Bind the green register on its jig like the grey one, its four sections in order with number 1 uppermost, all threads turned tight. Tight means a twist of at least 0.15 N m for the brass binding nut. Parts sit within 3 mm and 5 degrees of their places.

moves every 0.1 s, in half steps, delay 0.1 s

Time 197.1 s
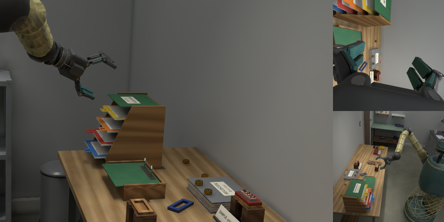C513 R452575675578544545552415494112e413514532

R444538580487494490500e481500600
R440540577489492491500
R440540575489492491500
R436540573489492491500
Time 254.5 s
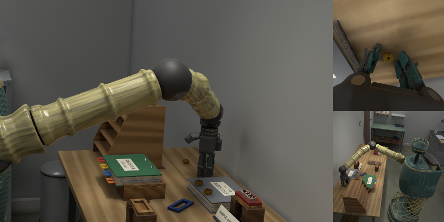C513 R546661712500600500521500598048e505560608

R498498500498500500460
R498498500500500500460
R500500500500500500460
R500500500500500500470
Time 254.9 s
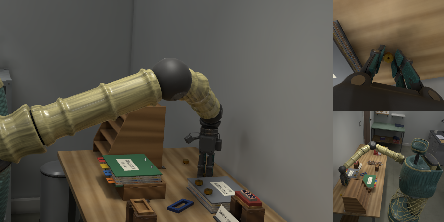C513 R546661712500600500521500598022e505560608

hold
hold
R500496500
R500478500
R500454500
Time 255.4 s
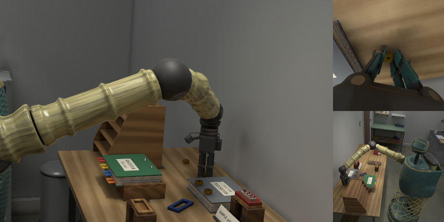C513 R546659712500600500521500598022e505559607

R496426498
R491410493500498500500e484452482
R476410481500486500500
R460418467498474500500
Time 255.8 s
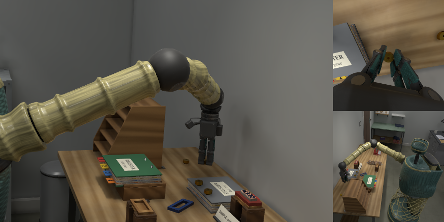C513 R545644711500600501519499598022e503553605

R442442450498468502500
R429460441500468502500
R420476433500468502500e494462421
R418484431500466502500e492466422
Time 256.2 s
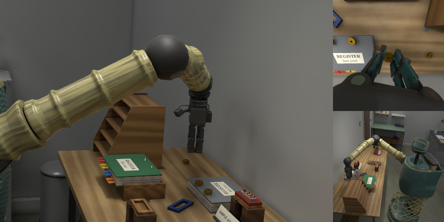C513 R532633700501600500496500600022e501543591

R416488429498466502500
R418490429498468502500
R420490431498468502500
R423490436500468502500
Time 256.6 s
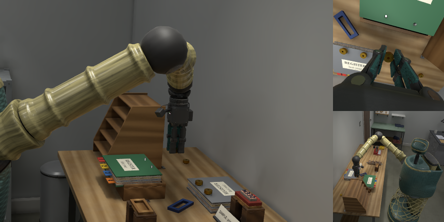C513 R512630684501600500469500595022e498536570

R434492447498466502500
R447494457498466502500
R464498469498468502500
R476498481500470502500e501504480
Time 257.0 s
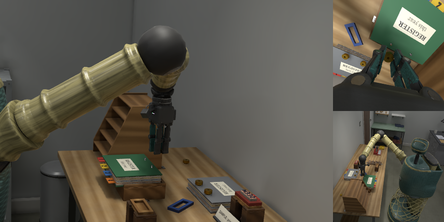C513 R501628675501600500449500586022e498535561

R487500490500480502500
hold
hold
hold
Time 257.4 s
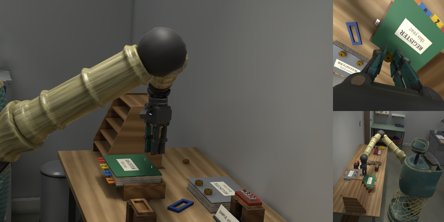C513 R499628673500600500440500580022e498536558

R496514503
R491528505
R493534505
R496532503
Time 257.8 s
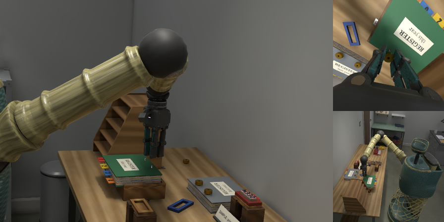C513 R498632674500600500440500580022e498537560

R498524502
R498518502
R498512500
R498510500
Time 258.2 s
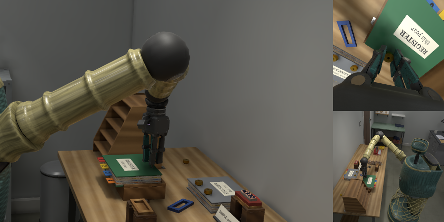C513 R497637674500600500440500580022e500539561

R500508500
R500506500
R500506500
hold
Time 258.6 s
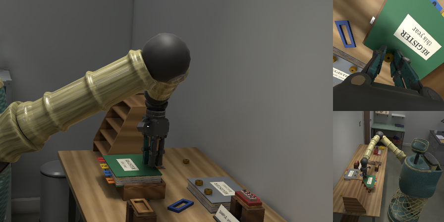C513 R497639674500600500440500580022e500539562

R500502502
R500500502
hold
hold
R500500502500544498500
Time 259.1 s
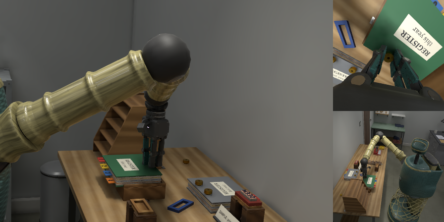C513 R497640674500600500440500580022e501540562

R500500500500588498500
R500500500500606500500e471454521
R500500500500608500500
R500500500498608498500
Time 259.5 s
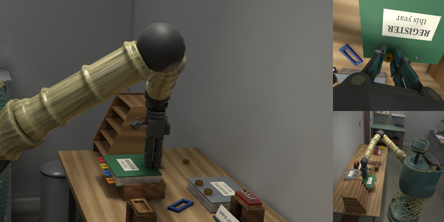C513 R497640674499600500497500600022e497534564

R502500500498608500500
R502500500498606498500e460448531
R502500500498608498500
R502500500498608498500e449444538
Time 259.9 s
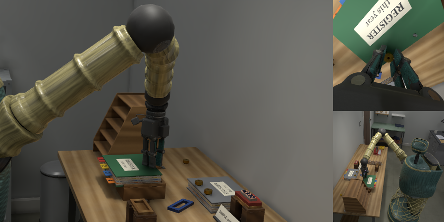C513 R497640674500600500576500565022e488521571

R502500498498608500500
R502500498498608500500e442446547
R500500498498606498500
R500500498498606498500
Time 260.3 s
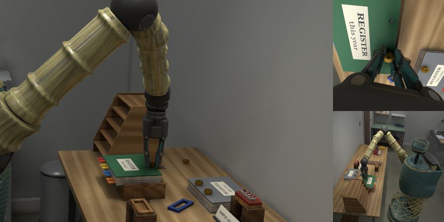C513 R497640674499600501600501501022e479513577

R500500498498608500500e434452558
R500500498498608500500
R500500498498608498500
R500500498498608498500e425464569
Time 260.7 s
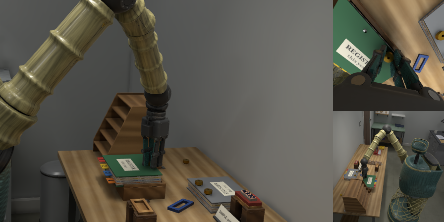C513 R497640674499600501571501429022e466503588

R500500498498606500500
R500500500498606500500
R500500500496604499500e449486550
R500500500496602499500e477494525
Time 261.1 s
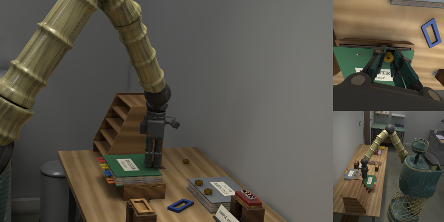C513 R497640674500600501498501400022e453497601

R500500500498600500500e493498509
R500500500498600500500e497498506
R500500500498602500500e498500504
R500500500498602500500e500500502
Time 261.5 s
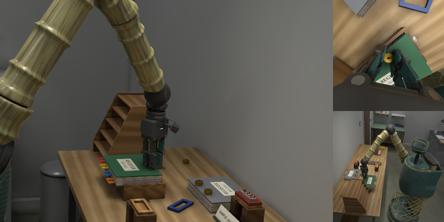C513 R497640674500600501431500428022e450496605

R500500500498602500500e500500502
R500500500498602500500e500500502
R500500500498602500500e500502502
R500500500498578500500e500500502
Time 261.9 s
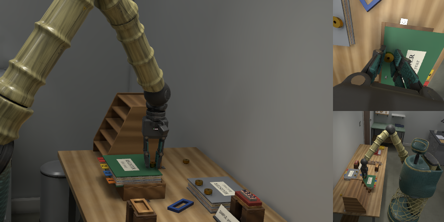C513 R497640674500600500400500496022e450496605

R500500500498538500500
hold
hold
R500500500500500500512
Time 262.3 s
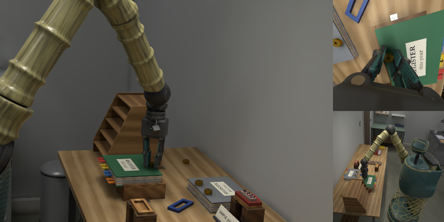C513 R497640674500600500403500522022e449496605

hold
hold
hold
R500500502500492500500
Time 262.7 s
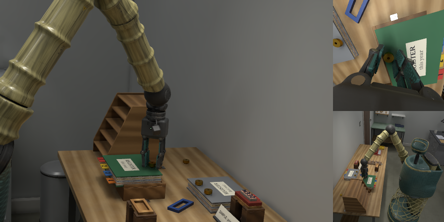C513 R497640674500600500403500522034e449496605

R498498500500456500500
R498498500500416500500
R500498500500396500500
R500500500500392502500
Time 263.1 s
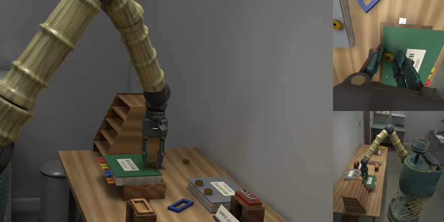C513 R497640674500600500404500470034e459499596

R500500500500394502500
R500500500502392500500
R500500500502392500500
R498500500500394500500e561546449
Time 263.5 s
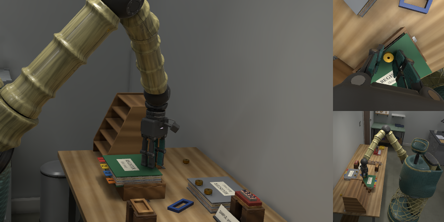C513 R497639674500600500455500411034e474508582

R498500500500394502500
R500500502500392502500
R502500500500394500500e549550462
R500500500500392500500
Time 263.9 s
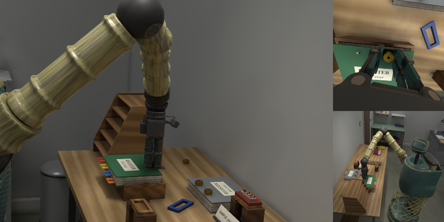C513 R497640674500600500532500405034e486519572

R498500502500392502500
R500500500500392502500
R500500500500394500500
R498500502502394500500
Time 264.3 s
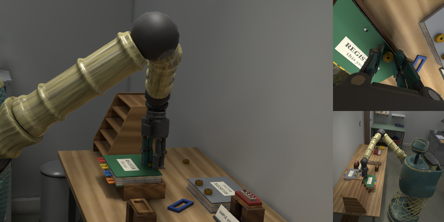C513 R498640674500600500586500449034e493528567

R498500502500394502500
R500500500500394502500e524540485
R500500502500392500500
R498500502500392500500
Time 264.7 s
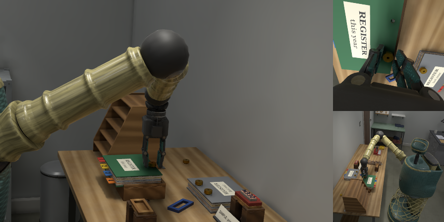C513 R497640674500600500597500525034e499537562

R500500502500392500500
R500502500500394502500
R500500500500394502500
R498498502500392500500
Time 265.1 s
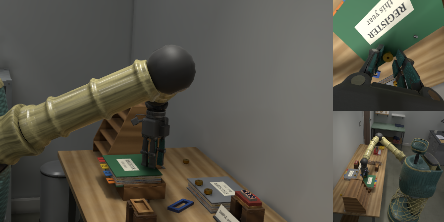C513 R497640674500600500541500591034e505548559

R498500502500392500500
R498502502500392500500
R500500502500394500500
R500500500500400500500
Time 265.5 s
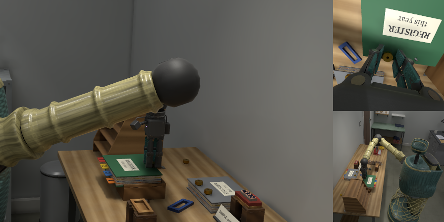C513 R497640674500600500462500592034e508554558

R500500500500438500500
R498500500500478500500
R498498500500496500500
R500498500500500500466
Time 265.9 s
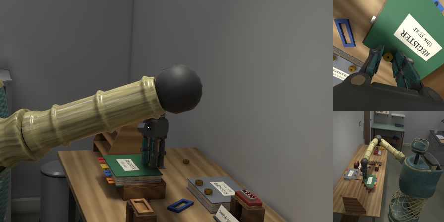C513 R497640674500600500438500578034e509557557

R500500502
hold
hold
R500500502500508500500
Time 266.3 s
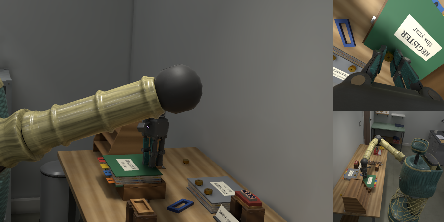C513 R497639674500600500438500578022e509557557

R500500500500544500500
R500500500500584500500
R500500502500604500500
R500500502500608500500
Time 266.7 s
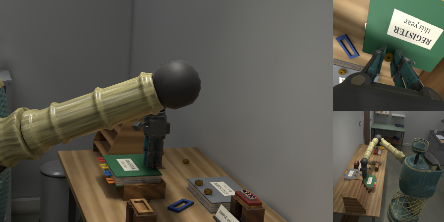C513 R497639674500600500485500599022e507552558

R500500502500608500500
R500500500500608500500
R500500500500608500500
R500500500500608498500
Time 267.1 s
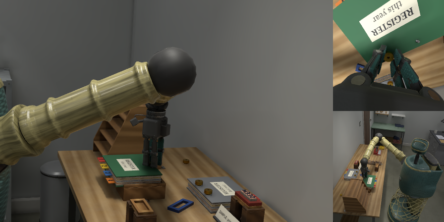C513 R497639674500600500552500585022e504547559

R500500500498608498500
R500500500498608500500
R500500500500608500500
R500500500500608500500
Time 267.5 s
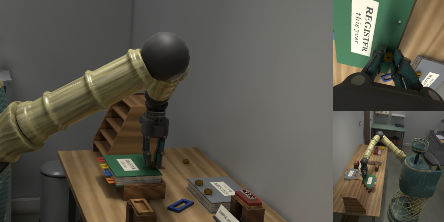C513 R497640674500600500599500511022e499537562

R500500500498608500500
R500500500498608500500
R500502500498606498500
R500502500498608498500
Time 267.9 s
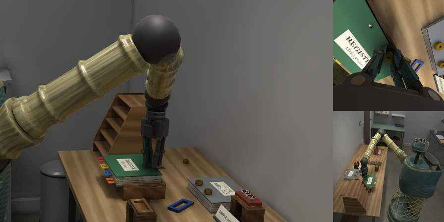C513 R497640674499600500583501445022e494530566

R500502500500610498500
R500502500498608498500
R500502498498608500500
R500502498498608500500
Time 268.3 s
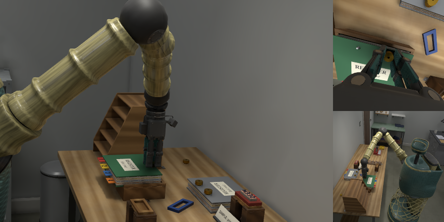C513 R497640674499600501508501400022e483517574

R500502498498608500500
R500502500498608500500
R500502500498606498500e432448562
R500502500498608498500
